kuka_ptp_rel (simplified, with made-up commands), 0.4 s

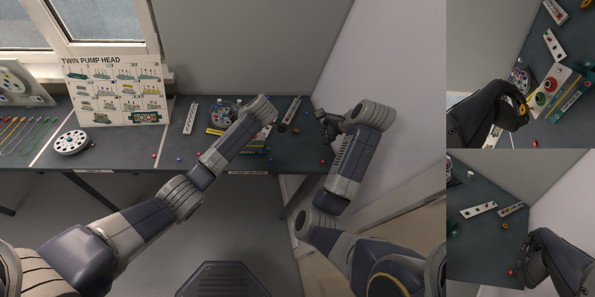R joints 12 35 13 92 -1 -91 -12, 550 -363 128, -1 1 -100, 97 -24 -1, 5, tips 17 32 107, 18 62 108, 6 43 74, -9 40 66, -21 39 59. L joints -29 53 -18 56 -24 -87 23, 604 -42 120, 6 42 -90, -99 15 1, 20, tips 15 -27 124, 23 -62 125, 6 -62 125, -10 -43 56, -22 -42 51. Torso joints 581. Base. Head 0 52. Camera 109 -2 636, 61 0 -79, 0 -100 0

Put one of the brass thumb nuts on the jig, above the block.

R: PTP_REL {A1 0.00, A2 0.05, A3 -0.01, A4 -0.13, A5 -0.02, A6 0.06, A7 0.01}
R: GRIP(4.7)
L: PTP_REL {A1 0.07, A2 -0.75, A3 -0.10, A4 -1.19, A5 -0.17, A6 1.68, A7 0.92}
L: GRIP(3.5)
